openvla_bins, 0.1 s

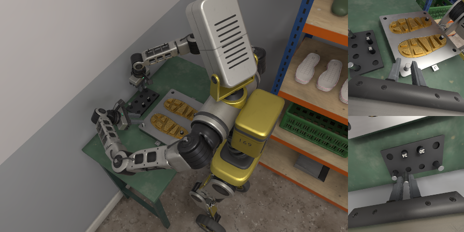R -175 -152 1426, -2 50 87, -58 70 -42, 15. L -173 14 1310, 74 6 67, 39 77 -50, 26. Base. Camera 1169, -8 -56 -83

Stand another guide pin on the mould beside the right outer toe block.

142 127 127 128 128 128 23 123 120 134 135 114 154 70 128 128 128
